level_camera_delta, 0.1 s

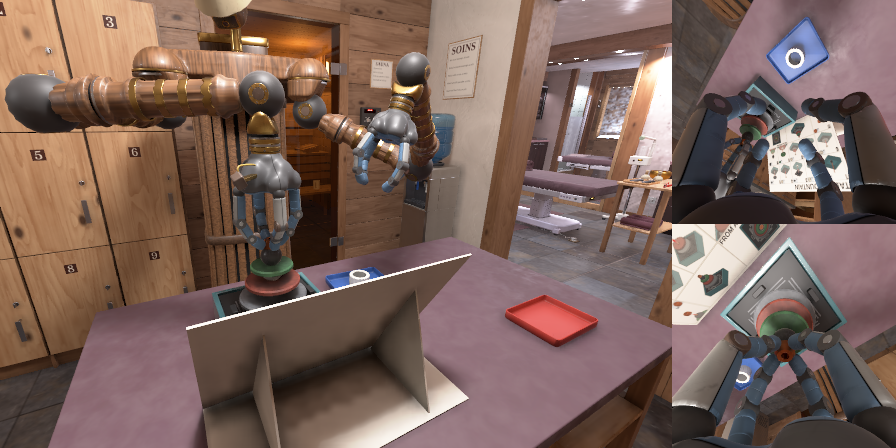R -136 242 617, 0 100 0, -53 0 85, 22, tips 0 -19 178, 22 0 178, 0 23 178, -21 0 177. L 104 151 801, -30 94 -17, 82 34 46, 72, tips 0 46 179, 46 0 179, 0 -46 179, -46 0 179. Base. Camera 469, 0 32 95, 100 -1 0

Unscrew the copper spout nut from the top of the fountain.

R501500501500456500485t501521487i472503483m501472483r522499487 L500500500500500500499t500500500i500500500m500500500r500500500 B500500500
